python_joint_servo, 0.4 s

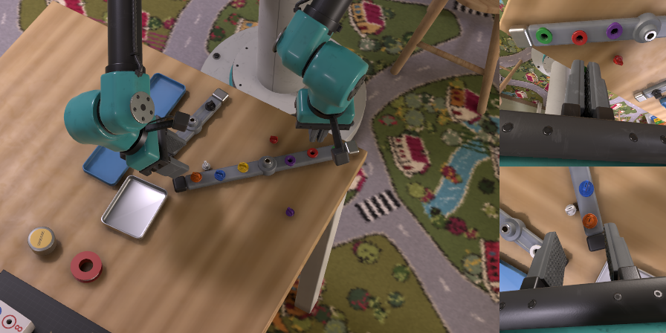R joints -1 63 52 19 74 69, 774 -153 78, -14 62 -77, 96 27 4, 44. L joints -16 51 86 -17 52 37, 689 92 94, -7 -9 -99, 15 -99 7, 3. Camera 1473 47 1301, -50 -5 -87, -13 99 2
right.servo_j([-0.019, 1.103, 0.901, 0.340, 1.297, 1.210])
right.gripper.move(0.044)
left.servo_j([-0.272, 0.894, 1.495, -0.300, 0.912, 0.638])
left.gripper.move(0.003)

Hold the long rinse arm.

right.servo_j([-0.047, 1.201, 0.730, 0.157, 1.391, 1.222])
left.servo_j([-0.227, 0.852, 1.637, -0.482, 0.796, 0.834])
left.gripper.move(0.000)
